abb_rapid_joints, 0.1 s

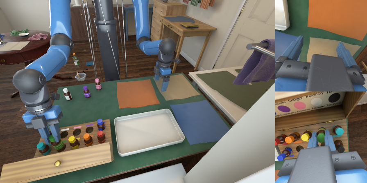R joints 6 37 62 2 -79 -5, 723 -276 118, 34 -1 -94, -1 -100 0, 21. L joints 4 13 102 0 -115 -94, 498 244 112, 0 0 -100, -100 0 0, 94. Torso joints 675. Base. Camera 1023 -43 569, -71 21 -67, 25 97 3
T_ROB_R: MoveAbsJ [6.0,37.4,61.9,1.7,-79.1,-5.2], vmax, fine, tool0;
T_ROB_R: g_MoveTo 21.3;
T_ROB_L: MoveAbsJ [3.9,12.7,102.5,0.1,-115.2,-94.0], vmax, fine, tool0;
T_ROB_L: g_MoveTo 94.0;
Set_torso [675.2];
Set_base [0.0,0.0,0.0];

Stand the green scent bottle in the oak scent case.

T_ROB_R: MoveAbsJ [5.9,37.2,61.4,1.7,-78.3,-5.2], vmax, fine, tool0;
T_ROB_R: g_MoveTo 0.0;
Set_base [-0.2,-0.1,0.0];
